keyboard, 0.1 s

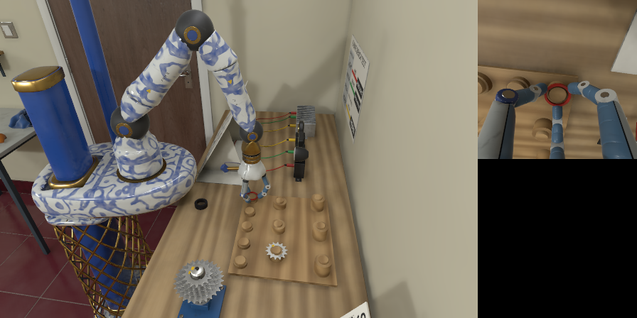R 23 700 835, 0 100 0, 53 0 85, 37, tips 0 -26 146, 24 14 146, -22 13 146. Base. Camera 1553, -2 55 84, 100 3 0

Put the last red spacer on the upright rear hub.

> r8 x15
